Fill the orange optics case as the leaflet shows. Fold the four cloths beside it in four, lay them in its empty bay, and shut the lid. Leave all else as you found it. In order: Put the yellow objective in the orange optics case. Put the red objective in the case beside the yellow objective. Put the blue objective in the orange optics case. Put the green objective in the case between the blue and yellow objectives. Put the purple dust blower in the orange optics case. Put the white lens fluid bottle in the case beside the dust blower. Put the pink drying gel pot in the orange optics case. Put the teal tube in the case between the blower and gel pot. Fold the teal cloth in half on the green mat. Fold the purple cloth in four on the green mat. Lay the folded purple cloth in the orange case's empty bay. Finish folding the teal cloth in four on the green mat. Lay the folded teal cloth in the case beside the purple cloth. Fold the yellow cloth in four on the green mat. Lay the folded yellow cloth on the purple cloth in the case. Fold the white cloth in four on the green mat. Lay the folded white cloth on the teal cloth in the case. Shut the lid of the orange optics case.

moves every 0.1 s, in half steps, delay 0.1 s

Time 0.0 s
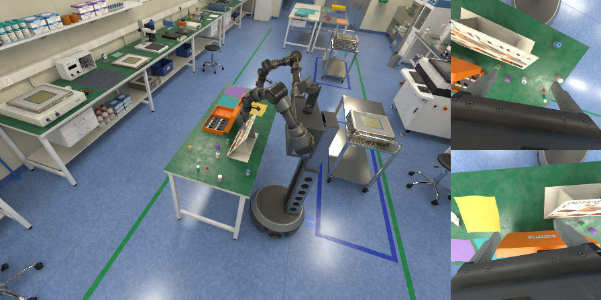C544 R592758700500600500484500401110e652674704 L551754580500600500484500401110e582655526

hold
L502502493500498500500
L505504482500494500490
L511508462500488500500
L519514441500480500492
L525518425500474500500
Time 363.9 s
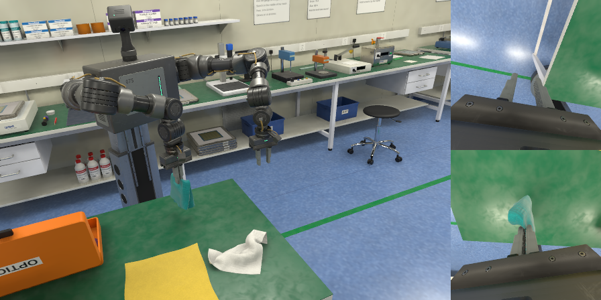C525 R444653512501600500425500434004e402556477 L531661553500600500407500462034e531564608

R426474453500466502500
R432482456500466500500e425480473
R434488456500464500500e423482475
R434492454500464500500
R432494454500466502500
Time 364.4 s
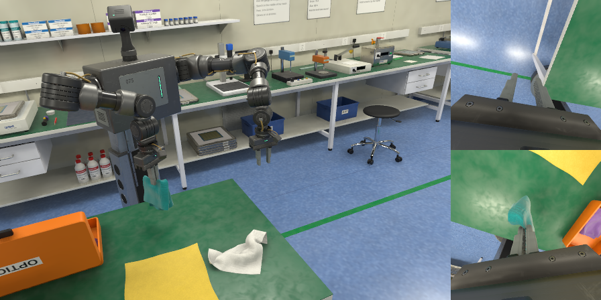C525 R424646499500600500449500414004e380550467 L531661553500600500407500462034e531564608

R432494454500466502500
R432496456500466500500
R432496456500466500500
R432494454500466500500e416496497
R434494454500466500500e418498501
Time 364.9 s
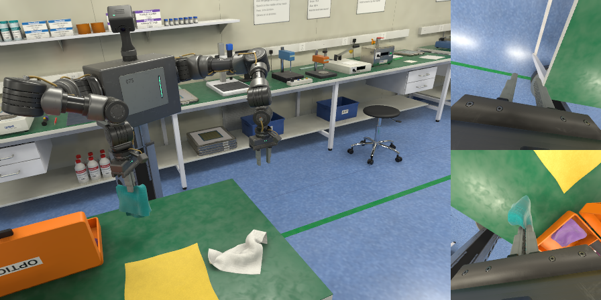C525 R406645487500600500478500402004e357550463 L531662553500600500407500462034e531564608

R434494456500464500500
R432496456500466502500
R434498458500470502500
R437500460500474500500
R439500464498480500500
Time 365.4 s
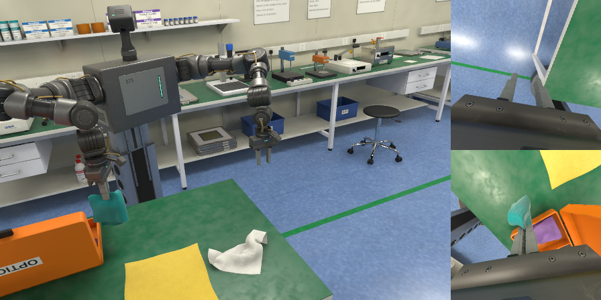C525 R389644475500600501509501400004e334552463 L531661553500600500407500462034e531564608

R441500466498482500500
R441500466500484502500
R441500466500486502500
R441502466500484500500
R441502468500484500500e447518522
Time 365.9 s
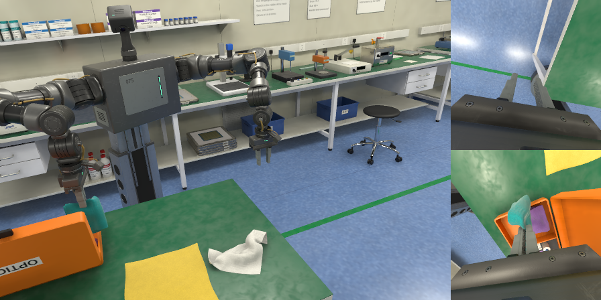C525 R373644466500600500525500403004e316557468 L531661553500600500407500462034e531564608

R445502470500486500500e451512522
R451502474498488500500e461516519
R465502481498490502500
R478500487500494502500
hold
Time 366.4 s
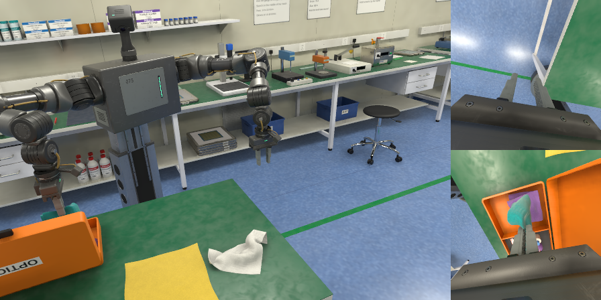C525 R359645458500600500537500407004e303562473 L531661553500600500407500462034e531564608

R498500498
hold
hold
hold
hold
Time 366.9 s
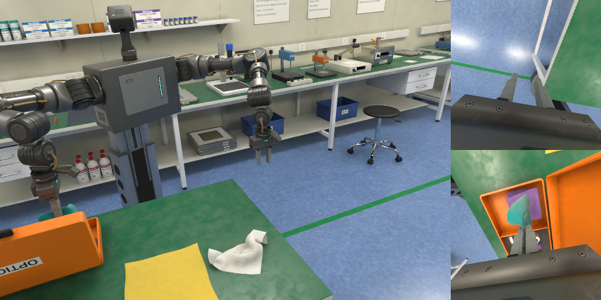C525 R358645457500600500537500407004e302562473 L531661553500600500407500462034e531564608

hold
hold
hold
hold
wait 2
R500506498
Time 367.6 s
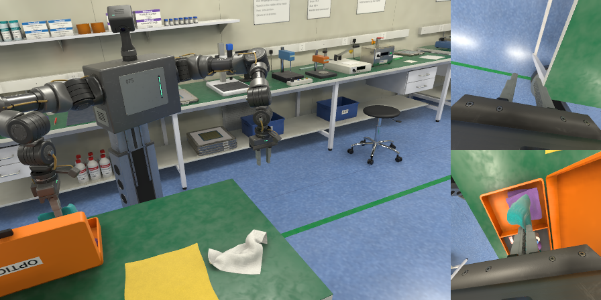C525 R358645457500600500537500407004e302562473 L531661553500600500407500462034e531564608

R500514494
R502526490
R503536484
R503544482
R501548482
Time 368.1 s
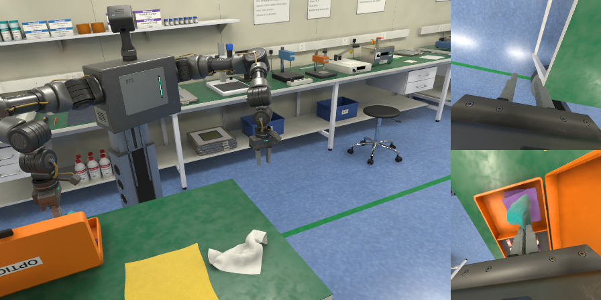C525 R359651454499600500537501407004e304563472 L531661553500600500407500462034e531564608

R496544498
R491538516
R487530530
R485524537e474526511
R485520539e476528511
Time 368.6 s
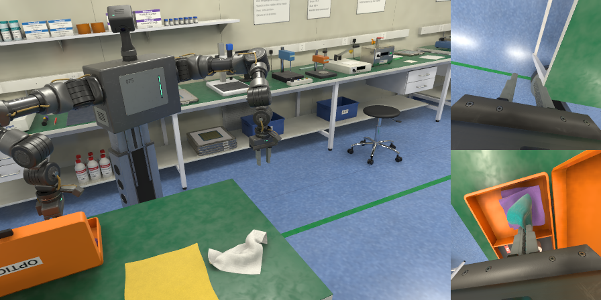C525 R357662457500600500537500407004e305567471 L531661553500600500407500462034e531564608

R483520539
R485522537
R487526536
R487528532
R487530530
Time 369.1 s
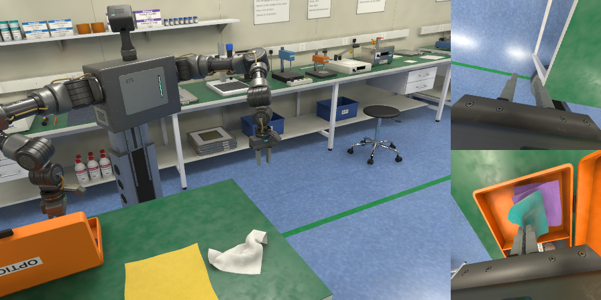C525 R353668467500600500537500407004e300572474 L531662553500600500407500462034e531564608

R487532528
R489532528e492520508
R491530524e490522508
R491528522
R493526520
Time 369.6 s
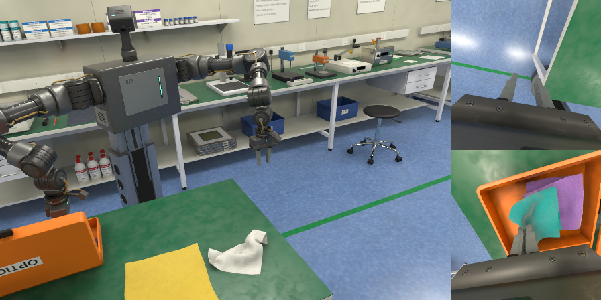C525 R350676474500600500537500407004e297577475 L531661553500600500407500462034e531565608

R495524516
R494518512
R496512508
R498504504
hold
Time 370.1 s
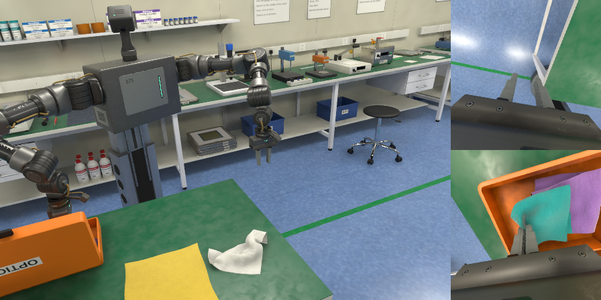C525 R349681477500600500537500407004e298579476 L531661553500600500407500462034e531564608

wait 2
R500500502500498500509
R500502502500500500510
R498502504500500500508
R496502506500500500508
R496502508
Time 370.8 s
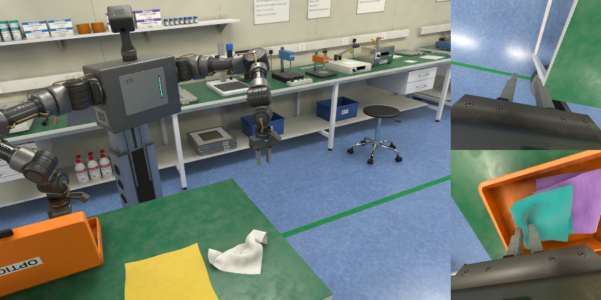C525 R349682478500600500537500407014e297579476 L531661553500600500407500462034e531564608

R496504508
R496506510
R496504512
R496484508
R498462502
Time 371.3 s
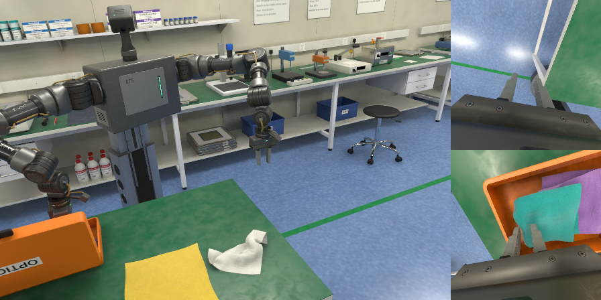C525 R347683480500600500537500407022e297579476 L531661553500600500407500462034e531564608

R504450498
R510448494500500500506
R525450481
R539452469500500502504
R537464473
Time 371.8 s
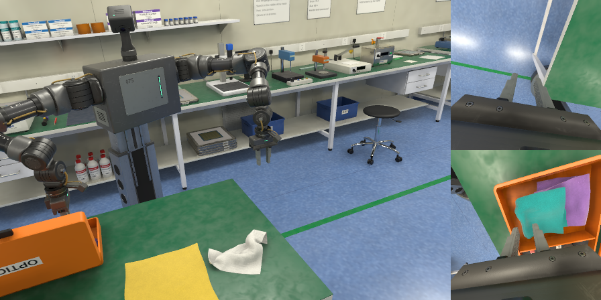C525 R350671479500600500537500407028e294577478 L531661554500600500407500462034e531564608

R525478481
R512490492
hold
hold
hold
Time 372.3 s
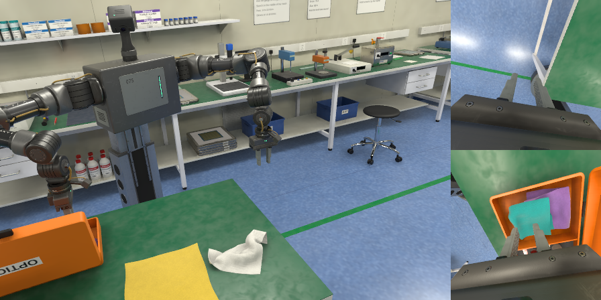C525 R355665474499600500537500407030e300575474 L531661553500600500407500462034e531564608

R512500504500498500503 L498502498500496500500
R526498507500496500506 L496502496500490500503
R548498510500494500500 L492502490500482500500
R569498514500492500505 L488504488500476500500
R585498517500490500500 L483506485500470500500
